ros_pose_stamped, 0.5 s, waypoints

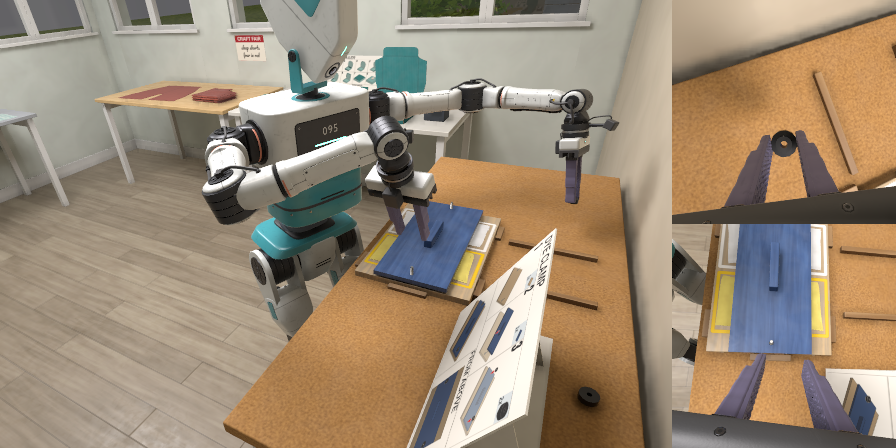R 465 -20 197, -9 37 -93, 95 32 4, 48. L 549 531 118, 23 -13 -96, 21 -96 18, 32. Base. Camera 1008 -598 679, -71 49 -50, 60 80 -6
right_pose: {position: {x: 0.4646, y: -0.0198, z: 0.1972}, orientation: {x: -0.571, y: -0.799, z: -0.126, w: 0.144}}
right_gripper: {position: 0.0482}
left_pose: {position: {x: 0.5495, y: 0.5307, z: 0.1181}, orientation: {x: 0.984, y: 0.113, z: 0.110, w: 0.077}}
left_gripper: {position: 0.0318}
base: {forward: 0.0000, left: 0.0000, turn_left: 0.000}

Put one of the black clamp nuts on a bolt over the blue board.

right_pose: {position: {x: 0.4934, y: 0.0038, z: 0.2081}, orientation: {x: -0.576, y: -0.679, z: -0.306, w: 0.337}}
right_gripper: {position: 0.0512}
left_pose: {position: {x: 0.5410, y: 0.3371, z: 0.1590}, orientation: {x: 0.919, y: 0.120, z: 0.091, w: 0.365}}
left_gripper: {position: 0.0003}
